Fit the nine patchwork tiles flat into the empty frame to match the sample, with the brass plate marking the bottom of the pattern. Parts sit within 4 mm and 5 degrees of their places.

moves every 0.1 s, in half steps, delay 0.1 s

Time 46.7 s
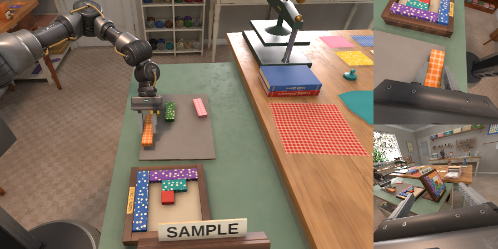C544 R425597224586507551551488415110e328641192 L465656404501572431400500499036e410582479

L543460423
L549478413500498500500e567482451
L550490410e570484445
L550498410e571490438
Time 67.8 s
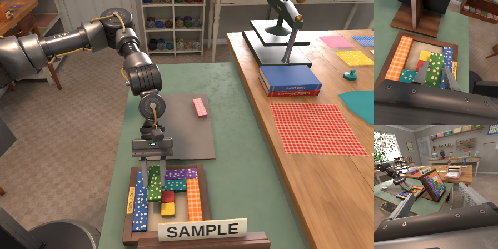C544 R425597224586507550551488415110e328641192 L477648341503572431400500495036e446579443

L500524491
L499510498
hold
hold
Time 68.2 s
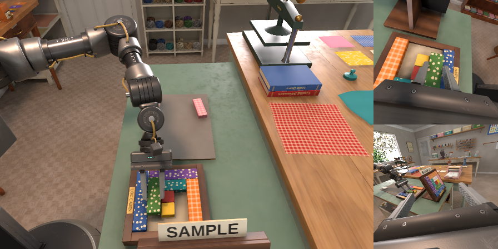C544 R425597224586507551551488415110e328641192 L476653337504572431400500494036e448582439

hold
hold
hold
L501502502
L500504500
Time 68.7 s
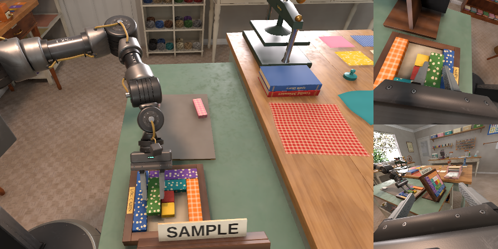C544 R425597224586507551551488415110e328641192 L476653337504572431400500494036e448582439

L500508500
L500510500
L498512501
L498512501
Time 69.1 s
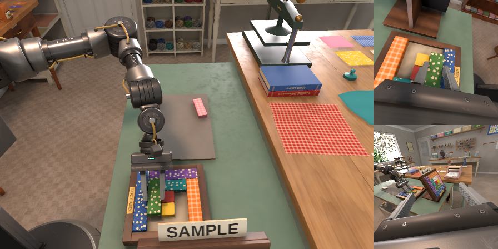C544 R425597224586507551551488415110e328641192 L477655337504572431400500494036e448583439

L499512503e502498499
L500510504
hold
hold
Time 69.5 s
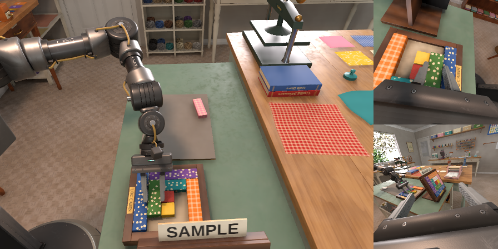C544 R425597224586507551551488415110e328641193 L476657337504572431400500494036e449584438

L500500500
hold
L500500500500500500513
hold
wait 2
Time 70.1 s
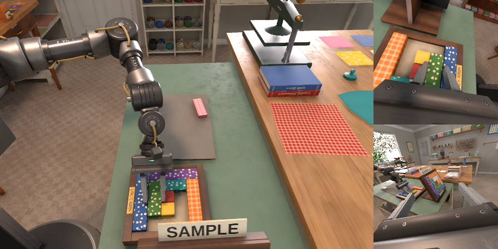C544 R425597224586507551551488415110e328641193 L476658337504572431400500494046e449584438

L500496500
L501476506
L506454515
L517448545
